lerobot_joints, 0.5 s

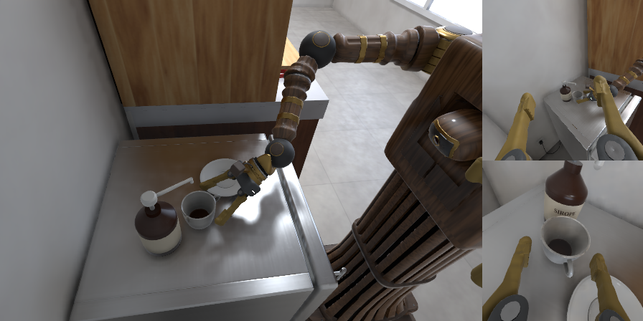R joints 90 17 57 83 17 41 104, 656 -42 910, 81 23 -54, 28 -96 1, 100. L joints 165 -12 -41 141 -71 92 -137, 419 246 1267, 80 -59 -12, -58 -81 8, 100. Torso joints 438. Camera 666 335 1453, -14 -68 -72, -99 14 5
{"right_j1.pos": 89.7, "right_j2.pos": 16.6, "right_j3.pos": 57.5, "right_j4.pos": 82.8, "right_j5.pos": 17.0, "right_j6.pos": 41.4, "right_j7.pos": 103.9, "right_grip.pos": 100, "left_j1.pos": 165.4, "left_j2.pos": -12.4, "left_j3.pos": -41.2, "left_j4.pos": 141.4, "left_j5.pos": -70.7, "left_j6.pos": 91.6, "left_j7.pos": -137.1, "left_grip.pos": 100, "t1.pos": 437.9}

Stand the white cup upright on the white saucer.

{"right_j1.pos": 86.6, "right_j2.pos": 12.5, "right_j3.pos": 57.3, "right_j4.pos": 72.4, "right_j5.pos": 18.2, "right_j6.pos": 35.7, "right_j7.pos": 102.7, "right_grip.pos": 100, "left_j1.pos": 165.4, "left_j2.pos": -12.4, "left_j3.pos": -41.2, "left_j4.pos": 141.4, "left_j5.pos": -70.7, "left_j6.pos": 91.7, "left_j7.pos": -137.1, "left_grip.pos": 100, "t1.pos": 437.9}
